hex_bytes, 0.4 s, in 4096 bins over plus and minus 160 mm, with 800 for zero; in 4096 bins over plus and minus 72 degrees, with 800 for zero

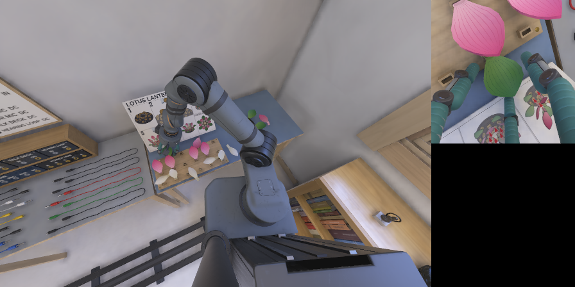R -268 721 354, -35 94 -2, -72 -28 -63, 70. Base. Head -4 61. Camera 758, 0 88 48, 100 0 0

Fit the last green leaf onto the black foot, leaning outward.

8017FE806800800800AB0800800800800800
